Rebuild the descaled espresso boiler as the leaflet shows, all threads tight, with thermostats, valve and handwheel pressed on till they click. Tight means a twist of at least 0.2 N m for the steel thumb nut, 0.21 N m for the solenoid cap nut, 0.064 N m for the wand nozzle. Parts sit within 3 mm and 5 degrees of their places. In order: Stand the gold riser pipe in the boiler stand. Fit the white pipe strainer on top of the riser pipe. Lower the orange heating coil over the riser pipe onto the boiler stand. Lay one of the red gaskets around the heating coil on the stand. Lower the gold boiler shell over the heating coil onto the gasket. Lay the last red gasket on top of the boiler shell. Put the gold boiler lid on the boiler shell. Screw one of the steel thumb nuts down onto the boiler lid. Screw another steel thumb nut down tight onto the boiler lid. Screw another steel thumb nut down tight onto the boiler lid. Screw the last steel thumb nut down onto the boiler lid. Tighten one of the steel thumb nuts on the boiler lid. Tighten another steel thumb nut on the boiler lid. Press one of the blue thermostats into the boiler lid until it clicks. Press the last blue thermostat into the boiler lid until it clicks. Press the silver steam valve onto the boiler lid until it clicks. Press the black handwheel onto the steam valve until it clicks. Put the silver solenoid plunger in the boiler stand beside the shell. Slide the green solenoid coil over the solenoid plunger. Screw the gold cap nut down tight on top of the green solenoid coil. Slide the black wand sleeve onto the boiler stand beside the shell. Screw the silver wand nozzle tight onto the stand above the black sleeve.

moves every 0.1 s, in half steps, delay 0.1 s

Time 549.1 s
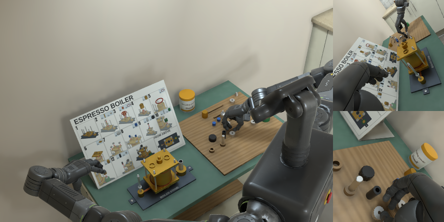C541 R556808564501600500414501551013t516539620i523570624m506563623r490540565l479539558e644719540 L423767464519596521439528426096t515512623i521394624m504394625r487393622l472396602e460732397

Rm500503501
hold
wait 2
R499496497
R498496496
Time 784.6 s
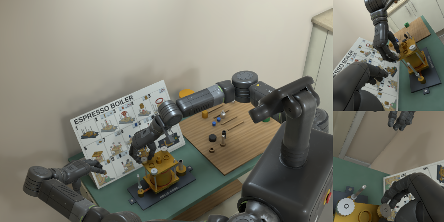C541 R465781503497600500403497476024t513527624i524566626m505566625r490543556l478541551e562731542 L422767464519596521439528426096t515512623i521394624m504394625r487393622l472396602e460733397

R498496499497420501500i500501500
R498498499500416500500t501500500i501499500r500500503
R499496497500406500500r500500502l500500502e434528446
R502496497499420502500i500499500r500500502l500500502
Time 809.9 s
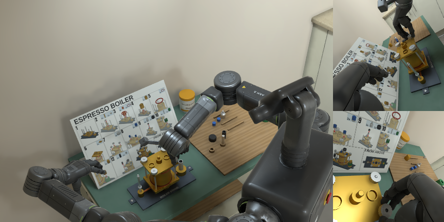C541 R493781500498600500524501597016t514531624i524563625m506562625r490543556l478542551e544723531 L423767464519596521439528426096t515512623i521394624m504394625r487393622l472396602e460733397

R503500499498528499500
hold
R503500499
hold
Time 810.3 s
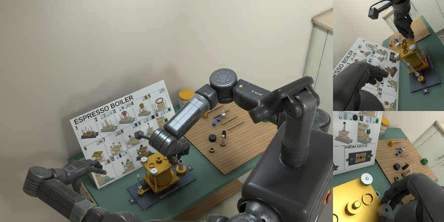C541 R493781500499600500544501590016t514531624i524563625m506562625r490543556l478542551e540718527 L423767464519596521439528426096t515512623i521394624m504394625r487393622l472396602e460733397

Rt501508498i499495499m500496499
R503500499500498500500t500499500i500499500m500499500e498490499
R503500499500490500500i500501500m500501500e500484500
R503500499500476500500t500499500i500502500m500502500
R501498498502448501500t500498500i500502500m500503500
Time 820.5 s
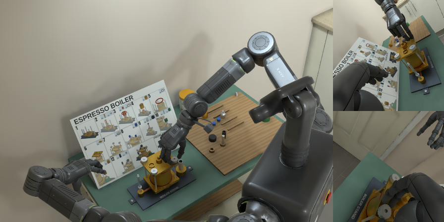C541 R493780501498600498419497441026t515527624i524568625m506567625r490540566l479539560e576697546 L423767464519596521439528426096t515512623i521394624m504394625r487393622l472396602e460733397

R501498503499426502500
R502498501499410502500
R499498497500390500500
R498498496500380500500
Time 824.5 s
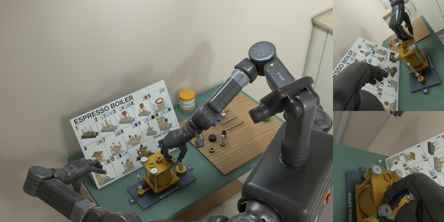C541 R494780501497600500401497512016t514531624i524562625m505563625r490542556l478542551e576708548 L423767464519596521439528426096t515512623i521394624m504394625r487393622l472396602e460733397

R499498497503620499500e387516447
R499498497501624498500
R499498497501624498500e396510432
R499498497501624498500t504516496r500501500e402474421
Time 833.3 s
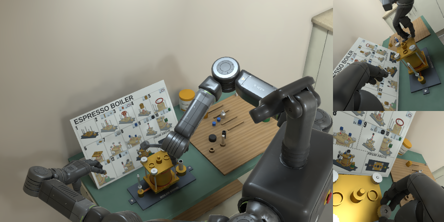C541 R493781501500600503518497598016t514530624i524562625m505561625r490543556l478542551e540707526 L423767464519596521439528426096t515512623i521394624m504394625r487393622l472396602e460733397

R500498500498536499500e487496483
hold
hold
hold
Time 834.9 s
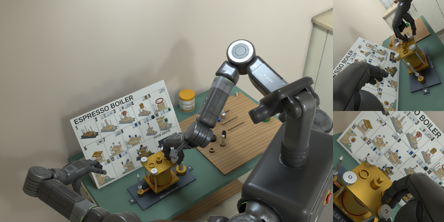C541 R493781500498600503422497562025t514527624i525567625m505566625r490542558l478541552e555695536 L422767464519596521439528426096t515512623i521394624m504394625r487393622l472396602e460733397

R503496502499388502500t501499500r500499503l500500503
R502496501499396502500l500500503e549460507
R499498502499420502500r500500502l500500502
R496496502499452502500
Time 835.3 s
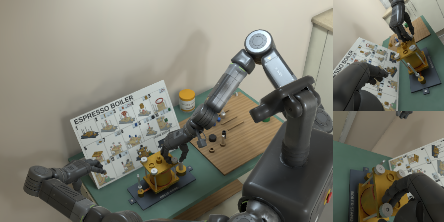C541 R494781500497600500401497490027t515526624i524568626m506567625r490541562l478540557e572691543 L423767464519596521439528426096t515512623i521394624m504394625r487393622l472396602e460733397

R499496502499474502500r500500502
R500498500498480499500r500500502l501500501
R502498501498482499500e482472478
R502498501500482500500r500500502e487484486
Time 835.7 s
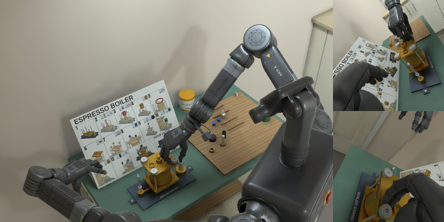C541 R494781501497600499405497469027t515526624i524568626m506567625r490541564l479540558e570683539 L423767464519596521439528426096t515512623i521394624m504394625r487393622l472396602e460733397

R503498499500482500500r500499501l500499501e494496494
R499498502502482501500r500499501
R499498502502480501500
R501498498500480500500
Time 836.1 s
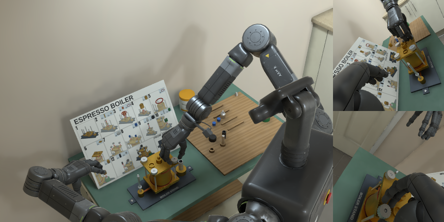C541 R493781501497600499410497457027t515526624i524568626m506567625r490540566l479539560e569681538 L423767464519596521439528426096t515512623i521394624m504394625r487393622l472396602e460733397

R505498498498480499500
R505498499500480500500
R503500499499474502500e521574528
R499500497500456500500e518602529 Le500496504
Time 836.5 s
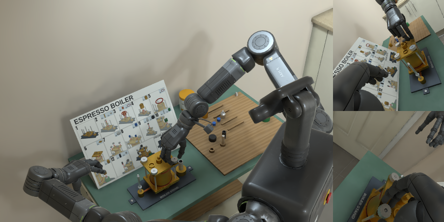C541 R494780501498600498417497444027t515526624i524568626m506567625r490540566l478539560e575693545 L423767464519596521439528426096t515512623i521394624m504394625r487393622l472396602e460733397

R502500501500438500500e510614522
R501498503499428502500
R501496503499412502500
R499496497502394501500
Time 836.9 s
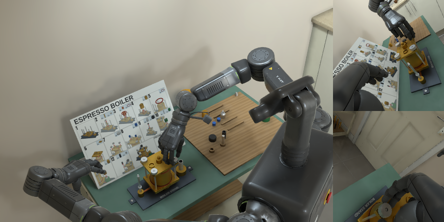C541 R494781501499600497448496414027t515526624i524568626m506567625r490540566l478539560e576713549 L423767464519596521439528426096t515512623i521394624m504394625r487393622l472396602e460733397

R499498497502380501500
R499498497500378500500e392514443
R499498497500378500500
R499498497502382501500e398488428
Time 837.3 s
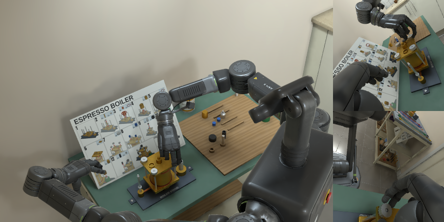C541 R493781501501600496529496404027t515526624i524568626m506567625r490540566l478539560e559720541 L422767464519596521439528426096t515512623i521394624m504394625r487393622l472396602e460733397

R501498498503416499500
R502496501503462499500
hold
R503498502
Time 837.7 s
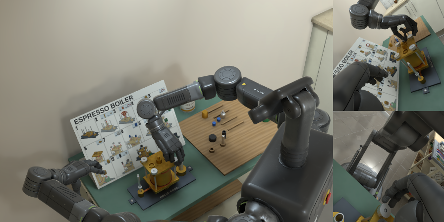C541 R493780501503600497570496429027t515526624i524568626m506567625r490540566l478539560e545719531 L422767463519596521439528426096t515512623i521394624m504394625r487393622l472396602e460733397

hold
Rt500504500i500495500m500495500
Ri500494500
R503498499502502501500i500494500m500495500
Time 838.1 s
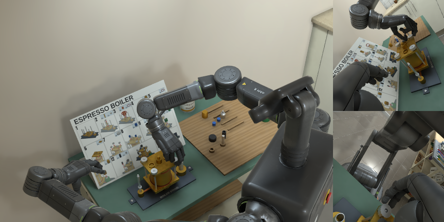C541 R493781501503600497570496429023t515528624i524565626m506565626r490540566l478539560e545719531 L422767464519596521439528426096t515512623i521394624m504394625r487393622l472396602e460733397

R502498501502504501500t500504500i500498499m500500499
R502498501500506500500i500497499m500497499
R502498501500512500500t501510497i499494498m500494497r500500498l500501498
R502498501500532500500t502515495i498490497m499490496r500500497l501500497
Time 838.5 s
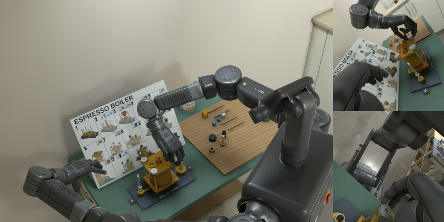C541 R493780501503600497567496426019t515530624i524563626m506564626r490540566l478539560e545719532 L422767464519596521439528426096t515512623i521394624m504394625r487393622l472396602e460733397

R503498502500572500500r500500497l501501497e552498541
R503498502499606502500t502515495i498490497m499490496r500500497l501501497
R503498502499622502500m500491497r500500497e601488565
R504498500499622502500r500500497l500500498
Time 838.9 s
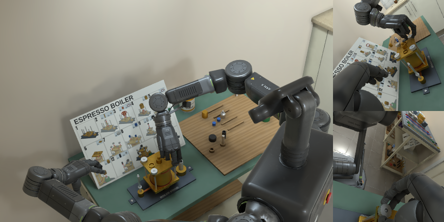C541 R493781501501600497519497402017t515531624i524562625m506563625r490540562l479540556e555719539 L422767464519596521439528426096t515512623i521394624m504394625r487393622l472396602e460733397

R504498500500618500500r500500497l500500498
R503496499500608500500e578460528
R503496499499586502500r500501497l500501498
R503498499499564502500
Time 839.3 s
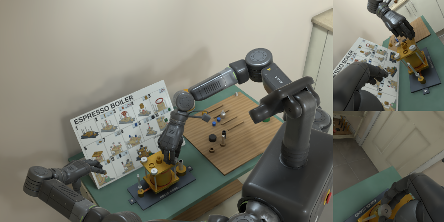C541 R494781501499600497443497418017t515531624i524562625m506563625r490540559l479540553e574713548 L423767464519596521439528426096t515512623i521394624m504394625r487393622l472396602e460733397

R503498499502554501500e511446497
R501498498502552501500r500501499l500501499e495420485
R503498499500550500500
R503498499498546499500e488450484
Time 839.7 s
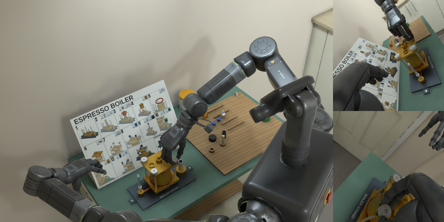C541 R494781501497600498416496446017t515531624i524562625m506563625r490541557l478542552e577701548 L423767464519596521439528426096t515512623i521394624m504394625r487393622l472396602e460732397

R503498499499544497500r499501499l500500499e503498502
R503498499500544500500e513538514
R503498499500544500500e512554516
R503498499502544501500
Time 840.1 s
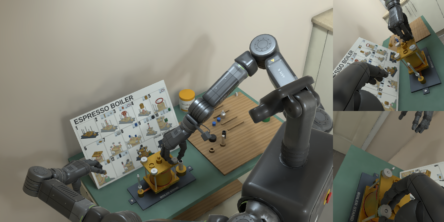C541 R494781501497600499404497474017t514531624i524562625m506563625r490542556l478542551e577699547 L423767464519596521439528426096t515512623i521394624m504394625r487393622l472396602e460733397

R503498499500560500500
R503498499500582500500
R501498498500600500500
R501498498500612500500e409522466
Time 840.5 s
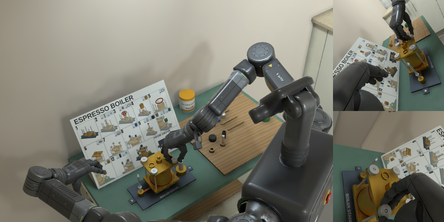C541 R494781501497600500402497521017t515531624i524562625m506563625r490542556l478542551e576707548 L423767464519596521439528426096t515512623i521394624m504394625r487393622l472396602e460733397

R501498498500620500500
R500498500501624498500e389520439
R501498498501624498500e396510432
R501498498502624497500e402470421
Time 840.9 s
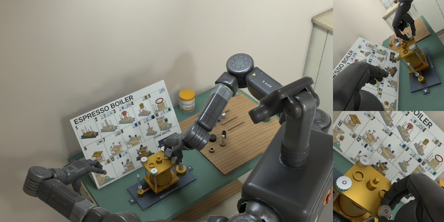C541 R493781501498600502450497587017t514530624i524561625m506562625r490542556l478542551e556712540 L422767464519596521439528426096t515512623i521394624m504394625r487393622l472396602e460733397

R500498500501624498500e412450416
R500498500501624498500e433466427
R500498500501610498500e454488447
R500498500498566499500
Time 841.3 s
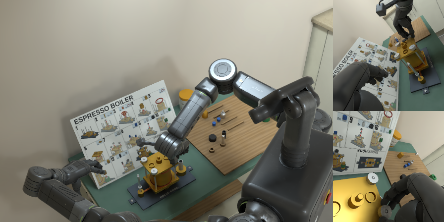C541 R493781501501600504534496594017t514530624i524561625m506563625r490542556l478542551e539706525 L422767464519596521439528426096t515512623i521394624m504394625r487393622l472396602e460733397

R503498499498524499500
R503498499
hold
Rt503514496i499493498m500492497r500501500
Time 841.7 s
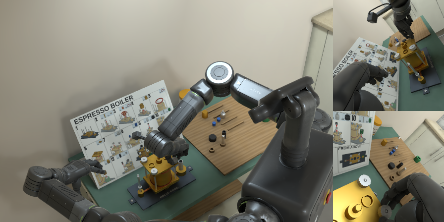C541 R493781501502600503551496586017t514531624i524561625m506563625r490542556l478542551e536706521 L422767464519596521439528426096t515512623i521394624m504394625r487393622l472396602e460733397

Rt501506499i500497499m500496499
R503498499499498502500t500499500i499500500m500501500r500499500
R503498499499488502500t500499500i500501500r500499500
R503498499500474500500t500498500i500502500m500501500
R502498501500442500500t500498500i500502500m500502500
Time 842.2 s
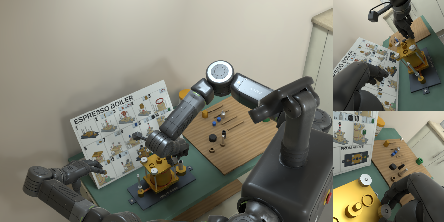C541 R493781500502600503546497589020t514529624i524563626m506564626r490542556l478542551e537706522 L422767464519596521439528426096t515512623i521394624m504394625r487393622l472396602e460733397

R502498501500408500500t500497500i500502500m500503500e529468526
R504498500499386502500t500498500
R506498501499380502500t501500500i500503500r500498502l500499501e560464548
R506498501500380500500t501500501r500499506l501498505
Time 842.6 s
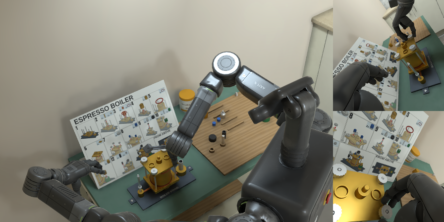C541 R493781500500600503482497598025t514526624i524565626m506567626r490542556l478542551e542701527 L422767464519596521439528426096t515512623i521394624m504394625r487393622l472396602e460733397

R504496500500380500500r500499505l501499504e585472557
R503498502499380502500l501499506
R503498502499380502500r500500502e604488557
R505498503499386502500r500500502l500499504
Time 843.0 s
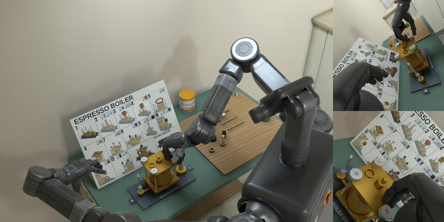C541 R493781500498600502414497551027t514526625i524568626m506567626r490540561l479540557e559695538 L423767464519596521439528426096t515512623i521394624m504394625r487393622l472396602e460733397

R503496502500392500500r500500502l500500502e564466518
R501498503499410502500r500500502
R496496502499440502500r500500502l501500501
R497496501499468502500r500500502
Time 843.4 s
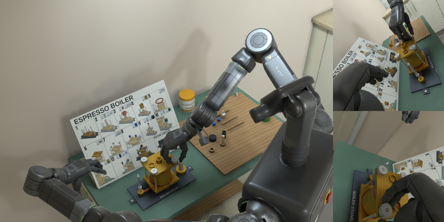C541 R494781501497600500402497482027t514526625i524568626m506568626r490540564l478539559e572690543 L423767464519596521439528426096t515512623i521394624m504394625r487393622l472396602e460733397

R500496500500480500500
R503498499498482499500
R502498501500482500500e482474478
R502498501500480500500e492490491
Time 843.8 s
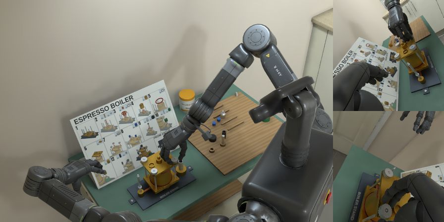C541 R494781501497600499406497467027t514526625i524568626m506568626r490540566l479539560e570682539 L423767464519596521439528426096t515512623i521394624m504394625r487393622l472396602e460733397

R500498500500480500500e500508504
R497498501501482503500
R501500498500480500500
R505500498500480500500
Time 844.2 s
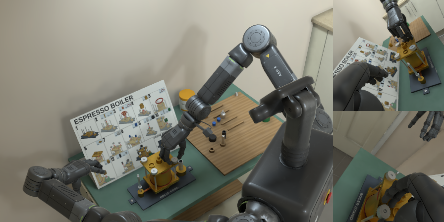C541 R493781501497600499411497455027t514526625i524568626m506568626r490540566l479539560e570683539 L422767464519596521439528426096t515512623i521394624m504394625r487393622l472396602e460733397

R504498500500480500500
R503498499500478500500
R501498498500462500500e523594529 Le499498502
R501498498500442500500e513620526
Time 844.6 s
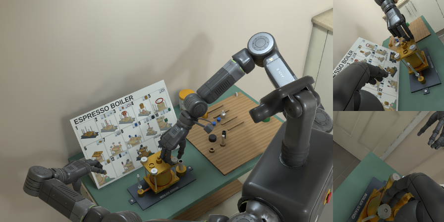C541 R494781501498600498419497441027t514526625i524568626m506568626r490540566l479539560e575695546 L423767464519596521439528426096t515512623i521394624m504394625r487393622l472396602e460733397

R502498504500432500500
R501496503499418502500
R498496499499398502500
R499500497500384500500
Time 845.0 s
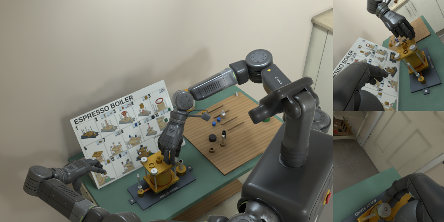C541 R494781502499600497460497409027t514526625i524568626m506568626r490540566l479539560e574715549 L423767464519596521439528426096t515512623i521394624m504394625r487393622l472396602e459733397

R499498497500378500500e393518446
R499498497502378501500
R500496496502376501500e395490426
R502500497503402499500
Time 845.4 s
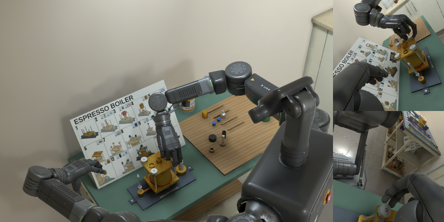C541 R493781501501600496542496409027t514526625i524568626m506568626r490540566l479539560e555720539 L422767464519596521439528426096t515512623i521394624m504394625r487393622l472396602e460733397

R500496500503448499500
hold
hold
hold
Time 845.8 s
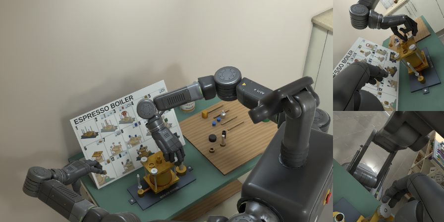C541 R493781501503600497570496428027t514526625i524568626m506568626r490540566l479539560e545719531 L422767464519596521439528426096t515512623i521394624m504394625r487393622l472396602e460733397

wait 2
Rt500507500i500494500m500494500
hold
R503498499500502500500t500507500i500494500m500494500
R503498499500504500500t501503499i499497499m500498499
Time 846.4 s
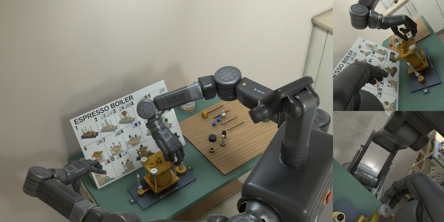C541 R493781501503600497570496428019t515531625i524565626m506564626r490540566l479539560e545719531 L422767464519596521439528426096t515512623i521394624m504394625r487393622l472396602e460733397

R502498501500510500500t501509497i499495498m500495498r500500499l500500499
R502500501500524500500t502516494i498492497m500493496r500500497l500500497e514496512
R503498502499560502500t502519494i498490497m500491496
R504498500501598503500r500500497l501500497e578496558
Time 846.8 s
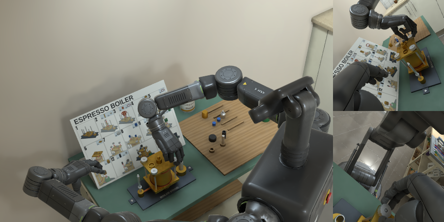C541 R493781501503600497563496423017t514532624i524564626m506563626r490540564l479539559e546719533 L422767464519596521439528426096t515512623i521394624m504394625r487393622l472396602e460733397

R506498501500618500500r500500497l501501497
R504498500500624500500i499490497e607484559
R504498500499618502500t503517494r500500497l500500498
R503498499499614502500r500501497l500500498e587460533
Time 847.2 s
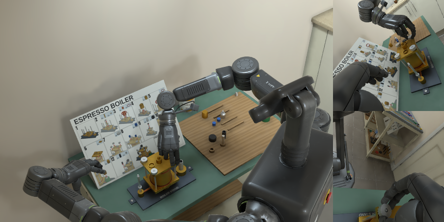C541 R493781501500600497493497400016t514532624i524564626m507563625r490540561l479540555e564717544 L423767464519596521439528426096t515512623i521394624m504394625r487393622l472396602e460733397

R504498498499592502500
R504498498499568502500t504517494r500501498l500501498
R501498498500554500500t504516495i498491497m499492497r500501498l500501498
R501498498500550500500t504512497i498493498m499494498e499436490 Le499498502
